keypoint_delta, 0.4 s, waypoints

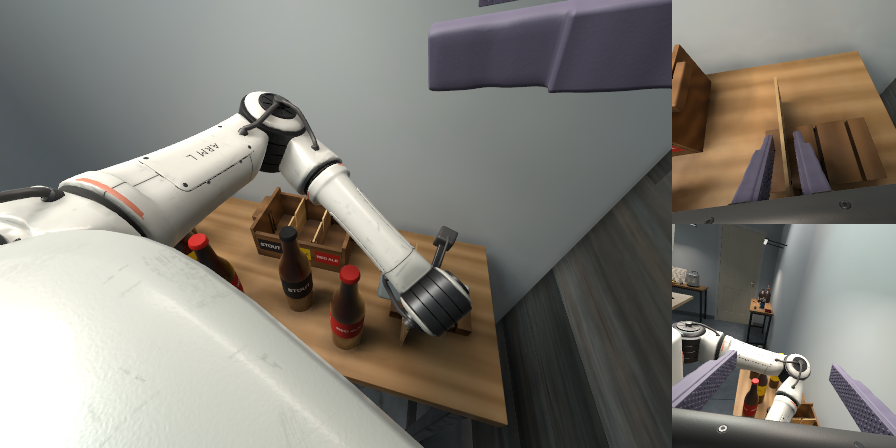R 82 28 190, -86 22 46, 45 -9 89, 128. L 156 498 303, 16 80 58, 96 0 -27, 26. Base. Camera 1361, 0 73 69, 100 0 0

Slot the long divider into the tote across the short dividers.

R500500500 L500498501475503504525503490 B500500500
